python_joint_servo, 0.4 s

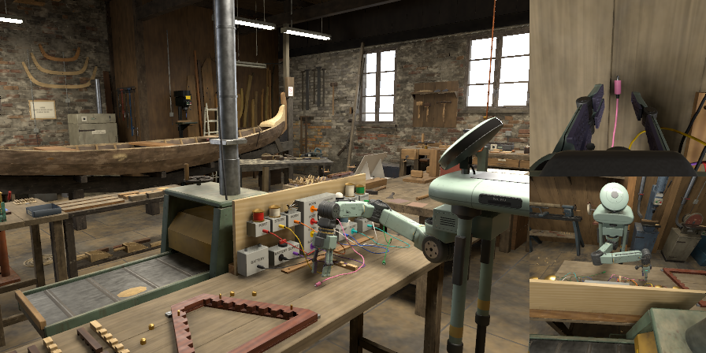R joints 21 100 -75 112 104 -86 2, 574 319 61, -1 23 -97, 100 4 0, 45. Torso joints 581. Base. Camera -389 1554 698, 71 -69 -16, -70 -72 -2
arm.servo_j([0.359, 1.742, -1.312, 1.959, 1.824, -1.507, 0.029])
arm.gripper.move(0.045)
torso.move(0.581)
base.move(0.000, 0.000, 0.000)

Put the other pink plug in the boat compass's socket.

arm.servo_j([0.366, 1.695, -1.363, 1.993, 1.762, -1.474, 0.037])
arm.gripper.move(0.030)
